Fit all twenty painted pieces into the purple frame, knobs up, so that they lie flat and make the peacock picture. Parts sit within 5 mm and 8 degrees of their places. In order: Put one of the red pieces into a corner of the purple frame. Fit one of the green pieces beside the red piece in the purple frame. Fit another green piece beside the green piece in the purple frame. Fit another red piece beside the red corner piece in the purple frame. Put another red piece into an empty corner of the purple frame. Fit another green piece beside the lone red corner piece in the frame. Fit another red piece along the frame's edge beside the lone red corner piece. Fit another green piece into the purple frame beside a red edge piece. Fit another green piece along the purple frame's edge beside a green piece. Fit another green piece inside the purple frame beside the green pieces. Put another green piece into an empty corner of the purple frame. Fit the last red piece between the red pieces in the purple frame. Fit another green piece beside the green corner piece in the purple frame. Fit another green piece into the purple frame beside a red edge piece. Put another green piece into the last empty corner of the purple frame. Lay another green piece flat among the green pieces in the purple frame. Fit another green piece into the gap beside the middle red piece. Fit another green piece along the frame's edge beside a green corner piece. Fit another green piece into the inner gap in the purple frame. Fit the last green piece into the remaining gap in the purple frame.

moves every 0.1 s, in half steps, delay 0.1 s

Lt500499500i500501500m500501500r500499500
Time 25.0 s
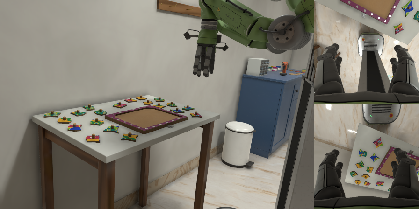C515 R562539564500600500465500406126t518426647i518574647m482574647r482426647e632498542 L547528500500600500535500594126t518574647i518426647m482426647r482574647e596491446

R502504499t500506500i500494500m500494500r500506500 L502508499t500494500i500506500m500506500r500494500
R502512499t500512500i500489500m500489500r500511500 L502520499t500488500i500512500m500512500r500488500
R500526500i500489500m500489500r500511500 L500544500t500488500i500512500m500512500r500488500
R500544500t500509499i500489499m500489499r500511499 L500572500t500491500i500511500m500511500r500489500
R500554500t500506500i500489500m500489500r500511500 L500590500t500494500i500511500m500511500r500489500
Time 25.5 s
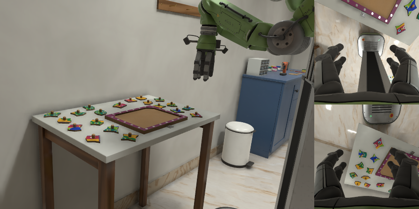C515 R562543564500600500466500406109t518438647i518563647m482563647r482437647e632499542 L547535500500600500535500594108t518562647i518438647m482438647r482562647e596495446

R500554500t500505500i500489500m500489500r500511500 L502592499t500495500i500511500m500511500r500489500
R502546499t500506500i500488500m500488500r500512500 L502576499t500495500i500511500m500511500r500489500
R502530499t500507500i500489500m500489500r500511500e504510499 L502550499t500494500i500511500m500511500r500489500e503534495
R502514499t500508500i500489500m500489500r500511500e504506499 L502526499t500493500i500511500m500511500r500489500e502516499
Rt500508500i500488500m500488500r500512500 Lt500492500i500511500m500511500r500489500
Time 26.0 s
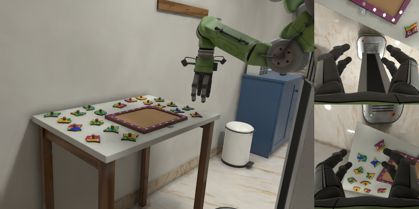C515 R562554564500600500466500406083t518447647i518546647m482546647r482454647e634505542 L547554499500600500535500594083t518553647i518454647m482454647r482546647e597508444

Rt500508500i500488500m500488500r500512500 Lt500491500i500512500m500512500r500488500
R500500500t500509500i500488500m500488500r500512500 Lt500491500i500512500m500512500r500488500
Rt500509500i500488500m500488500r500512500 Lt500491500i500512500m500512500r500488500
R502504499t500510500i500488500m500488500r500512500 L500504500t500490500i500512500m500512500r500488500
R503516500t500512500i500487500m500487500r500513500e502514499 L500516500t500488500i500513500m500513500r500487500e498520501
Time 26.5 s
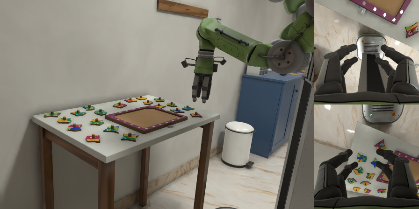C515 R562555564500600500465500406053t518460647i518529647m482529647r482471647e634506542 L547555499500600500535500594053t518540647i518471647m482471647r482529647e598508444

R502532499t500512500i500494500m500494500r500506500e503532500 L500532500t500488500i500506500m500506500r500494500e500536500
R502544499t500512500i500494500m500494500r500506500e500548500 L502544499t500487500i500506500m500506500r500494500e500550500
R500548500t500512500e500552500 L502548499t500488500e500552500
R500550500t500506498i500488496m500488496r500512496e500550500 L500548500t500493498i500513496m500513496r500487496e500550500
R500540500t500501500i500499500m500499500r500501500e500542500 L500540500t500498500i500501500m500501500r500499500e498542501
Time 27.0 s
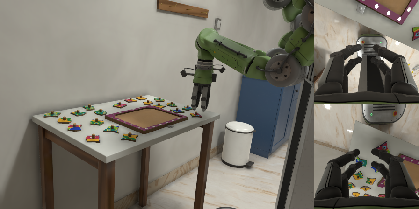C515 R562565564500600500466500406024t518479647i518519647m482519647r482481647e634515542 L547565499500600500535500594024t518521647i518481647m482481647r482519647e598518444

R502524499t500502499i500498499m500498499r500502499e500528500 L502526499t500498500i500499500m500499500r500501500e500528500
Rt500513497i500487495m500487495r500513495
Rt500502501i500503501m500503501r500497501
Rt500500501
Rt500495502
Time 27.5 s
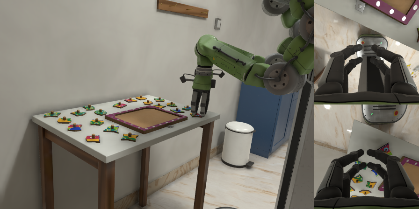C515 R562570564500600500465500406009t518485645i518511644m482511644r482489644e634521542 L547570499500600500535500594020t518518647i518482646m482482646r482518646e597524444

hold
R500500500 B501502498
B504509492
L500500500 B508520483
B514532472
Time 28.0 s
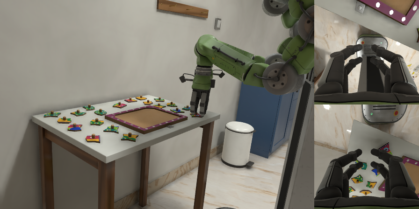C515 R562570564500600500464500407020t518482647i518518647m482518647r482482647e633521541 L546570499500600500536501593020t518518647i518482646m482482646r482518646e596524443

B519542463
B523550456
B525555451
B527558448
B527558448
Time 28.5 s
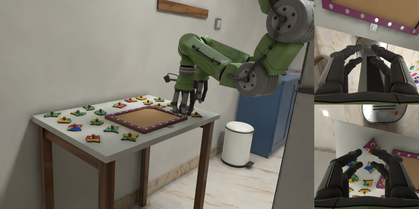C515 R553570553500600500450500413020t518482647i518518647m482518647r482482647e622521522 L527570492500600500550500587020t518518647i518482646m482482646r482518646e572524430

B526556450
B524552453
B521545459
B516536468
B511526478
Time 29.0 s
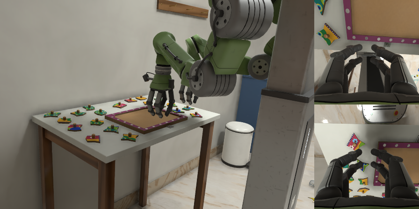C515 R542570544500600500436500423020t518482647i518518647m482518647r482482647e604521501 L506570488500600500564500577020t518518647i518482646m482482646r482518646e538524420

B506514488
hold
hold
hold
hold
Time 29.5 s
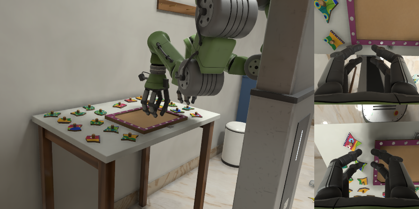C515 R541570543500600500434500425020t518482647i518518647m482518647r482482647e599521496 L503570489500600500566500575020t518518647i518482646m482482646r482518646e529524418

hold
hold
L487500500500490500500
L477500503500476500500
L458500505500452500500
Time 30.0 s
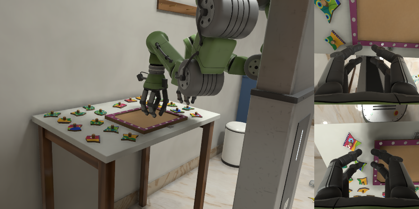C515 R540570543500600500434500425020t518482647i518518647m482518647r482482647e599521496 L501570488500600500562500578020t518518647i518482646m482482646r482518646e530524419

L438500505500432500500
L420500502500414500500
L412500498500402500500
L413500492498398501500
L416500487498396501500
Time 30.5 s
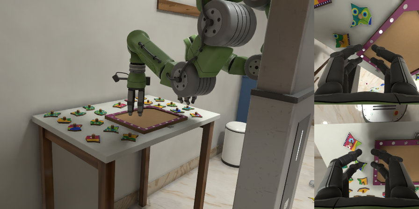C515 R540570543500600500434500425020t518482647i518518647m482518647r482482647e599521496 L482570489501600500494500600020t518518647i518482646m482482646r482518646e526526428

L423500479500396503500
L428500473500396503500
L433500464498398501500
L436502454498398501500
L442508446500398500500
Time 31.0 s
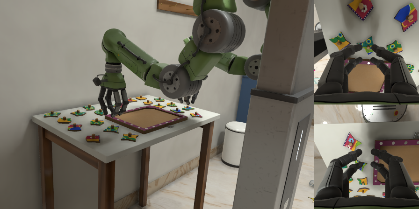C515 R540570543500600500434500425020t518482647i518518647m482518647r482482647e599521496 L462571482501600500415501552020t518518647i518482646m482482646r482518646e519529434

L449514438498398501500
L459524435498406501500
L469530441498420501500
L483530455498444501500
L492524471498466501500
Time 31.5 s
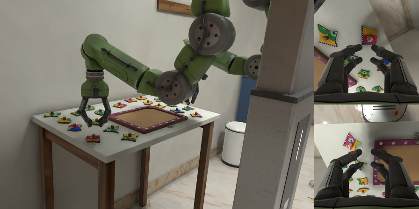C515 R540570543500600500434500425020t518482647i518518647m482518647r482482647e599521496 L450577466501600500404501472020t518518647i518482646m482482646r482518646e516533433

L496514485498484501500
hold
hold
L503498500
hold
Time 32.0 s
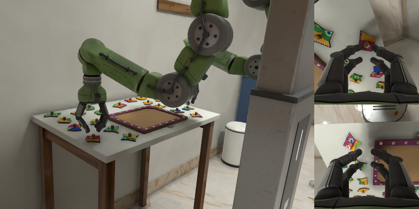C515 R540570543500600500434500425020t518482647i518518647m482518647r482482647e599521496 L449579464501600500408500462020t518518647i518482646m482482646r482518646e517535433

hold
L504498499
hold
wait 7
L502508499
L500516497
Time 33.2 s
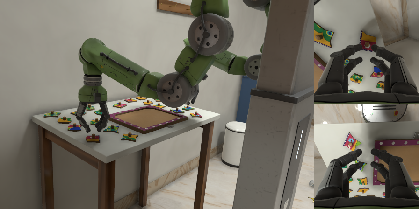C515 R540570543500600500434500425020t518482647i518518647m482518647r482482647e599521496 L449579464500600500408500462020t518518647i518482646m482482646r482518646e517535432

L500520497
L500518500t500497500i500502500m500502500r500498500
L500512500t500495500i500505500m500505500r500495500
L502506499t500495500
Lt500495500i500505500m500505500r500495500
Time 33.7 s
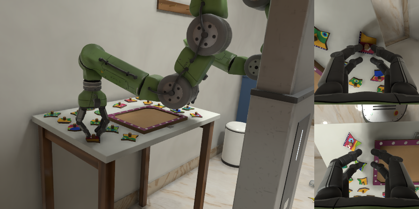C515 R540570543500600500434500425020t518482647i518518647m482518647r482482647e599521496 L449584464501600500407500462016t518516647i518483647m482483647r482517647e517536432

R501500502 L502496499t500495500i500505500m500505500r500495500
R497500510 L502482499t500497500i500502500m500505500r500495500
R492498522500498500500 L503466500t500500499i500500499m500505500r500495500
R481498543500494500500 L506456508501512502500i500500499m500505500r500495500
R471500563500492500500 L512458521500526500500m500505500r500495500
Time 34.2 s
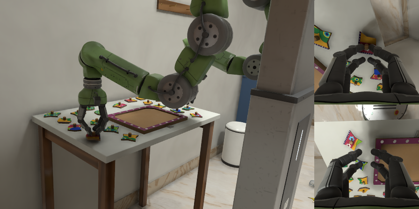C515 R539570546500600500434500425020t518482647i518518647m482518647r482482647e597521497 L449581464500600500408500462010t518512647i518486647m482491647r482509647e517535432

R462500581500490500500 L524470537500550500500t500496499i500505499m500503499r500497499
R458500592501488502500 L536482553500574500500t500493498i500510497m500507496r500493496
R457500595501488502500 L551492562502596499500t500492497i500512496m500508495r500492495
R457498595503488500500 L562496563502608499500m500508496r500492496
R456498596503488500500 L569500555500612500500t500492497
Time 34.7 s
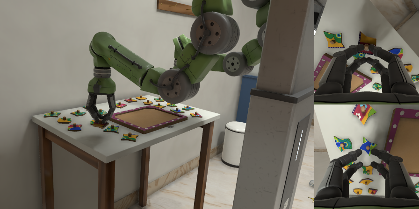C515 R529570567500600499442499419020t518482647i518518647m482518647r482482647e581521513 L457574475500600500401500515008t518511646i518488647m482494646r482506646e518532433

R456498596501488502500 L572500550502612499500
R457498595501488502500 L576498542502612499500
R456500596503488500500 L580498534502612499500
R456506596504488502500 L581500525502612499500
R456514593502488503500 L582502520502612499500
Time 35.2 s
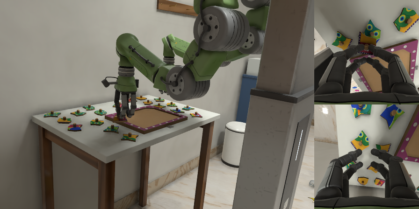C515 R517571593501600499451500413020t518482647i518518647m482518647r482482647e565515534 L476574488500600499463500593007t518511646i518488647m482494646r482506646e524529430

R460524585501490502500 L577508513502602499500
R466530573503492500500 L566514509502586499500
R476530550504494502500 L548524506502562499500
R484524528502496503500 L530528502502538499500
R493514511 L514518499502518499500
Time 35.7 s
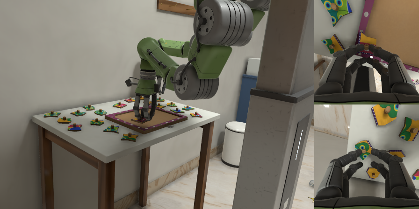C515 R507577614501600499459500409020t518482647i518518647m482518647r482482647e553505553 L494577492500600500545500589007t518511646i518487647m482494646r482506646e528528424

L505506496
hold
hold
hold
hold
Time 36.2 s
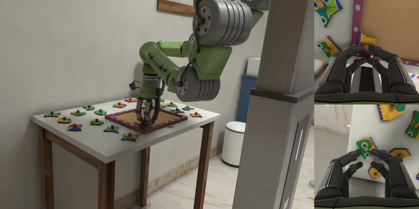C515 R506579616500600500459500409020t518482647i518518647m482518647r482482647e552504555 L496579492500600500552500585007t518511646i518487647m482494646r482506646e528529422

hold
L499500498
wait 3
R502506499 L502502499497500502500
R502516499 L503508500494502505500t500495498i500508497m500506497r500494497
R500520497 L503512498t500498499i500503499m500502499r500498499
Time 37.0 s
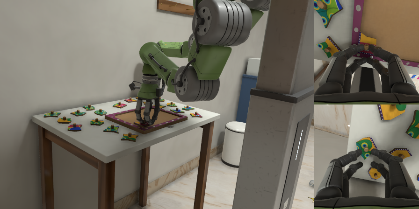C515 R506580615500600500459500409020t518482647i518518647m482518647r482482647e552504555 L496580492499600499552502585007t518511646i518487647m482494646r482506646e528529423

R499518498t500503500i500497500m500497500r500503500 L501514492t500501500i500499500m500499500r500501500
R500510497t500505500i500495500m500495500r500505500 Lt500501500i500499500m500499500r500501500
R502504499t500505500i500495500m500495500r500505500 Lt500502500i500498500m500498500r500502500
Rt500505500i500495500m500495500r500505500 Lt500502500i500497500m500498500r500502500
R502494499t500505500i500495500m500495500r500505500 L500498497t500505500i500494500m500492500r500508500
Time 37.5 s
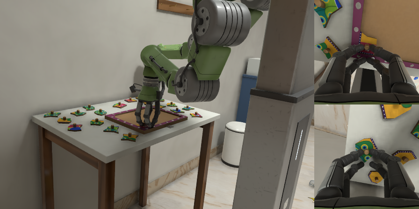C515 R506584616500600500459500409011t518487647i518514647m482514647r482486647e551504555 L496582491498600498553503585012t518513647i518486647m482492646r482508646e528529423

R500480497t500501500i500499500m500495500r500505500 L500484497t500506500i500496500m500491501r500509501
R501464494t500499500m500494500r500506500 L500466500500498500500t500503500i500498500
R499456486500502500500m500494500r500506500 L493462501500488500500
R495458471500506500500t500504499i500495498m500498499r500502499 L484468502500476500500m500498500r500502500
R489468447500510500500t500508497i500490496m500494496r500506496 L466478509501454502500
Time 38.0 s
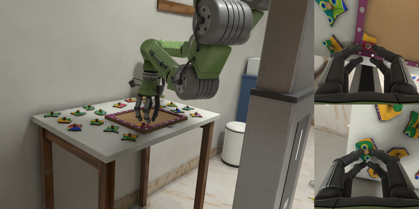C515 R506577614500600500458500409011t518487647i518513647m482507647r482493647e552505554 L495576491498600498548503588021t518518647i518482647m482483647r482517647e528528423

R483482424500516500500t500509497i500487495m500491495r500509495 L447488514501432502500m500499500r500501500
R479492405499520498500m500492496r500508496 L431494519501414502500
R474498393499524498500t500508497 L422498521501402502500
R474500386499526498500e511526433 L415498521502398503500
R477502386500526500500e513520436 L412498521502398503500
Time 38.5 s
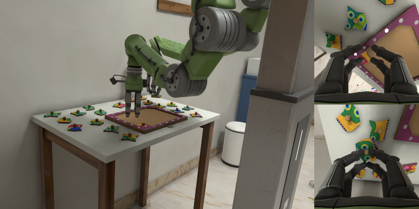C515 R500573591500600501443500418007t518489647i518512647m482506646r482494646e555513539 L478574496499600498477502597021t518518647i518482647m482483647r482518647e522529434

R477500386500524500500e513522442 L409498521502396503500e471502531
R477500386497524500500e511522446 L408498516502396503500
R475500385497524500500 L406496516501396502500
R477502386497526500500 L404498514501398502500
R475500387498526501500 L402498511502398503500
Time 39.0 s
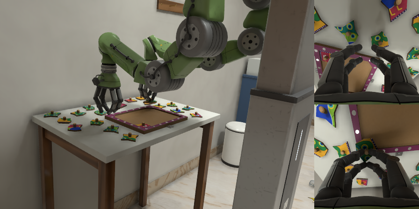C515 R494573561500600501426501433007t518489647i518512647m482506646r482494646e559519523 L453574501500600498407501537021t518518647i518482647m482483647r482518647e508528447

R475500387498524501500 L401498507501396502500
R477500386499524498500 L404498504501396502500
R478500388499524498500 L406498503501396502500
R477500386498524501500 L405498499501396502500
R478502388498524501500 L408500496500398503500
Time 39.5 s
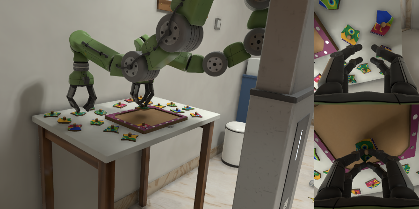C515 R487574531501600501413501451007t518489647i518512647m482506646r482494646e560522512 L426574503501600499416501445021t518518647i518482647m482483647r482518647e489523457

R481506398498522501500 L419508495500408503500
R485514413497520500500 L433516496502420503500
R487524439497514500500 L455522497502442503500
R494528464498508501500 L475522497501464502500
R499518483 L492516499
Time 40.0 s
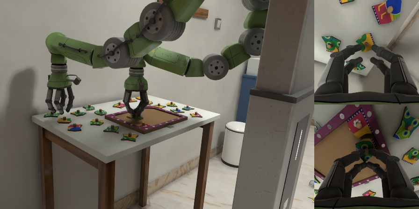C515 R482578509501600501406501467007t518489647i518512647m482506646r482494646e558525504 L408578502501600500472500404021t518518647i518482647m482483647r482518647e474514461

L501504502500496503500
hold
hold
hold
hold
R502500503
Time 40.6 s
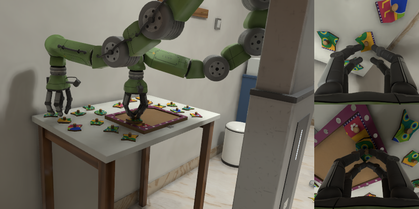C515 R482579507500600500405500468007t518489647i518512647m482506646r482494646e559526504 L407579502500600500476500403021t518518647i518482647m482483647r482518647e473513461

L506496501
R504498502 L506496501
hold
L503498500
hold
R503502500 L503502500
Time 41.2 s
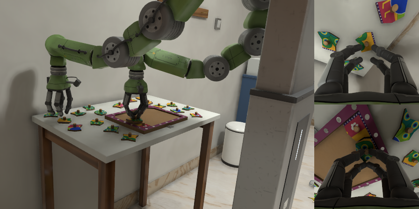C515 R482579508500600500405500468007t518489647i518512647m482506646r482494646e559526504 L407579502500600500476500403021t518518647i518482647m482483647r482518647e473514461

R503504500 L506512501
R504508499t500504498i500494498m500496498r500504498 L506518501
R503512495t500499500i500499500m500499500r500501500 L504518499
R504512492i500501500m500501500r500499500 L503514500t500495500i500505500m500505500r500495500
Rt500499500i500502500m500502500r500498500 L504508499
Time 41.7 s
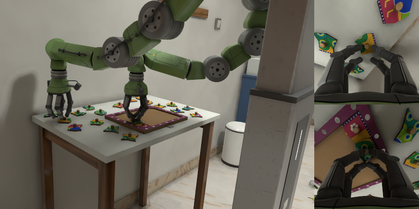C515 R482582507500600500405500468009t518487647i518512647m482507646r482493646e559526504 L408583502500600500476500403020t518518647i518482647m482483647r482518647e473514461

Rt500498500i500503500m500502500r500498500 L502500499t500495500i500505500m500505500r500495500
Rt500497500i500503500m500503500r500497500 L502498499t500495500i500506500m500505500r500495500
R502490499t500494499i500506499m500509500r500491500 L503488500t500495500i500506500m500505500r500495500
R502472499t500496499i500503499 L503472500t500499500i500501500m500505500r500495500
R501462504500498500500t500498500i500502500m500507501r500493501 L512460499500502500500t500500499m500505500r500495500
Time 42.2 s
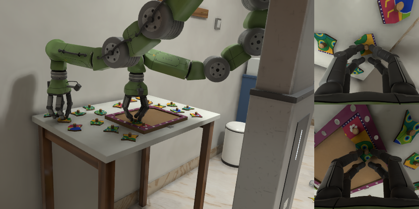C515 R482581507500600500405500468018t518483647i518517647m482512646r482488646e559526504 L408583502500600500476500403009t518512648i518487648m482490647r482510647e473514461

R500464516500496500500m500504501 L527456499500508500500m500505500r500495500
R496474534500492500500 L553460499500516500500t500493498i500509497m500504498r500496498
R492482557500486500500r500499500 L586474499500524500500t500490497i500514495m500508495r500492495
R487490577500480500500 L616488498499534498500t500490497m500508495r500492495
R484496589500476500500 L638496501499540498500
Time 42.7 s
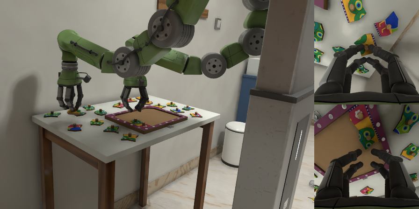C515 R480574516500600500408500460020t518482647i518518647m482517647r482483647e557523506 L421574502499600501463500407008t518511647i518488647m482494646r482506646e482521458

R483500598500474500500e470476536 L650500499499544498500i500513495
R482500600501474502500e468472540 L654502498499546498500e595540459
R484498599501474502500 L654502498499546498500
R484500596501474502500 L656506497498546497500
R482498593501474502500 L644500496499544498500
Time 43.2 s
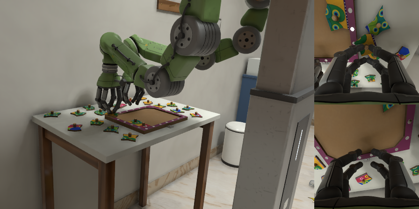C515 R475574542500600499420500439020t518482647i518518647m482518647r482482647e549517516 L460574502499600500429500429007t518511647i518488647m482494645r482506645e508533447

R484500584503478500500 L630502494500538497500
R488498563503482500500 L604502497499530496500
R494498541501488502500 L572502497498520497500
R497500522501494502500 L539502497499512498500
L516502498
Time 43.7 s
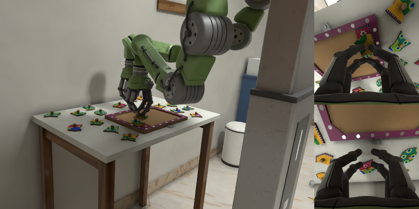C515 R472574559500600500431500427020t518482647i518518647m482518647r482482647e542511526 L487574501500600500413500451007t518511647i518488647m482494645r482506645e521535436

L504500499
R502498499500500500500
R502498499
hold
hold
hold
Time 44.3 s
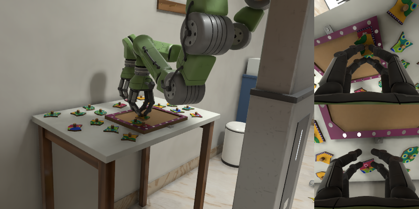C515 R472574560500600500432500427020t518482647i518518647m482518647r482482647e541511526 L488574501500600500412500452007t518511647i518488647m482494645r482506645e522535436

R502498496
hold
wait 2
B503499500
B513499500
B526500500
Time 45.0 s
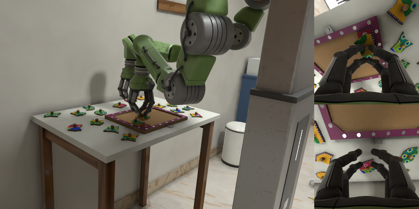C515 R472574560500600500432500427020t518482647i518518647m482518647r482482647e541511527 L488574501500600500412500452007t518511647i518488647m482494645r482506645e522535436

B537500500
B541500500
B538500500
B529500500
B515500500
